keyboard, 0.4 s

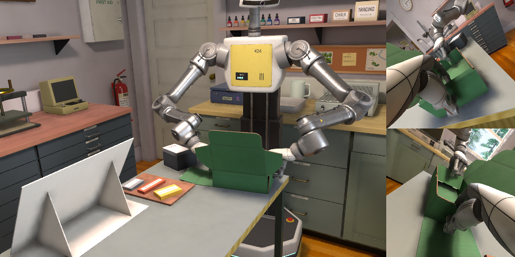R 74 609 1325, 28 95 -10, 72 -28 -63, 0, tips 19 45 121, 19 61 124, 7 49 67, -11 47 60. L 269 588 1230, -31 94 13, 88 33 -35, 17, tips 16 -26 123, 20 -68 122, 7 -50 67, -11 -46 60. Base. Camera 637, -1 30 96, 100 5 0

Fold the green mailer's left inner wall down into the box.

R> r3 s1 k2 j1 L> a2 r12 w1 z3 thumb -2 21 7 index -3 -18 8 middle 0 -1 0
